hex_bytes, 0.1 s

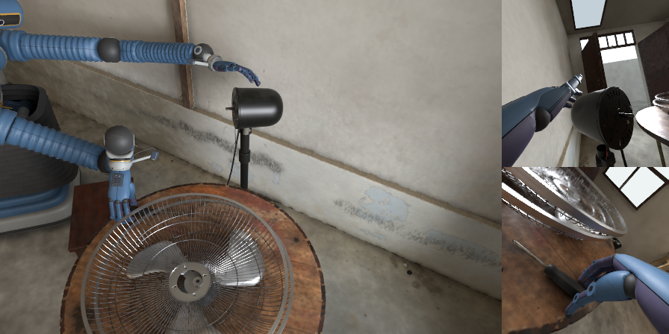R -336 929 667, 4 100 0, -4 0 -100, 45, tips 15 11 144, 23 71 142, 6 71 142, -10 72 138. L -29 781 1117, 29 55 -78, -78 61 14, 5, tips 62 -120 84, 26 -137 132, -5 -143 138, -21 -132 135. Camera 1616, 3 73 68, 100 -5 0

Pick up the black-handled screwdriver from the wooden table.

8008008008008008009E3800800800800800800800800800800800800800800800800800800F4C800800800800800800800800800800800800
